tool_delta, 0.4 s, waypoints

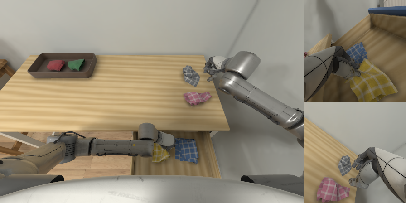R 288 476 485, 0 99 17, 0 -17 99, 36, tips 14 25 134, 25 77 135, 7 77 135, -11 77 131. L 83 775 198, 0 100 0, -100 0 0, 0, tips 17 -43 136, 26 -55 136, 6 -56 136, -11 -52 131. Base. Head 0 56. Camera 1518, 0 83 56, 100 0 0

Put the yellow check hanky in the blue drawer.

R500500500t500500500i500499500m500499500r500499500 L516547414499500500500t503480493i496511496m500506497r500500500 B500500500
